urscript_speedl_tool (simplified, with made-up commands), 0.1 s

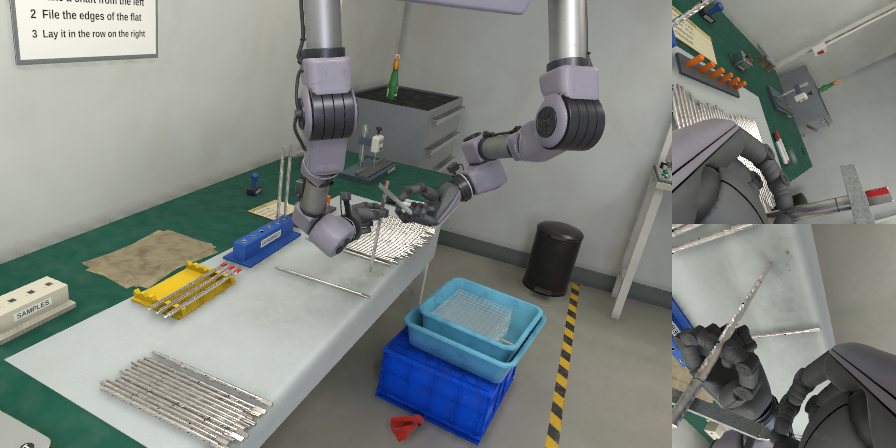R 188 412 1184, -97 -13 -22, -11 99 -12, 0, tips 16 36 109, 21 54 111, 5 45 62, -12 43 56, -28 40 51. L 172 463 1271, 89 -11 44, 40 -25 -88, 0, tips 15 -36 109, 21 -53 109, 5 -45 63, -12 -43 56, -28 -40 51. Base. Camera 646, 4 38 93, 99 -11 0

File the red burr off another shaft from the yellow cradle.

right: speedl(in_tool([0.100, -0.013, 0.021, 0.00, 0.00, 0.00]), a=5)
right: rq_move(254)
right: set_thumb([0.000, 0.000, 0.000])
right: set_index([0.000, 0.000, 0.000])
right: set_middle([0.000, 0.000, 0.000])
right: set_ring([0.000, 0.000, 0.000])
right: set_little([0.000, 0.000, 0.000])
left: speedl(in_tool([0.000, 0.000, 0.000, 0.00, 0.00, 0.00]), a=5)
left: rq_move(255)
left: set_thumb([0.000, 0.000, 0.000])
left: set_index([0.000, 0.000, 0.000])
left: set_middle([0.000, 0.000, 0.000])
left: set_ring([0.000, 0.000, 0.000])
left: set_little([0.000, 0.000, 0.000])
set_base([0.000, 0.000, 0.00])
